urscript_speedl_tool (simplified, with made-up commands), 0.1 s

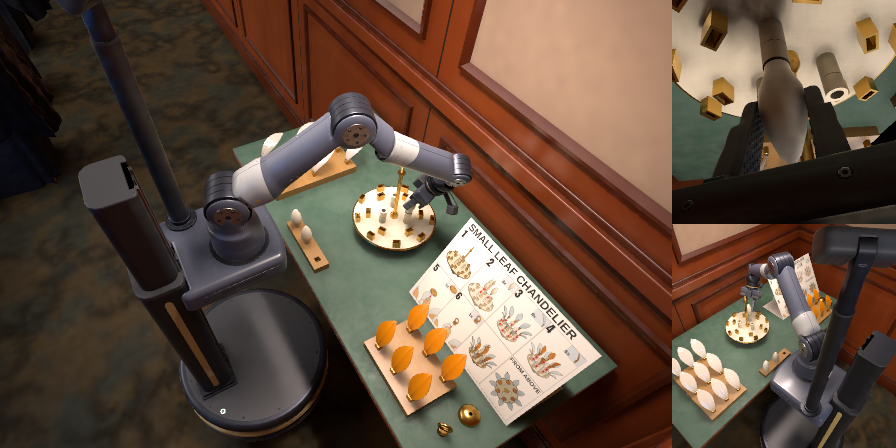R 237 968 873, -37 88 30, -63 0 -78, 33. Base. Camera 1096, 1 78 63, 100 -1 0

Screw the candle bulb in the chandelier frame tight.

speedl(in_tool([0.004, 0.008, -0.001, 0.85, 0.00, 1.54]), a=5)
rq_move(208)
set_base([0.000, 0.000, 0.00])
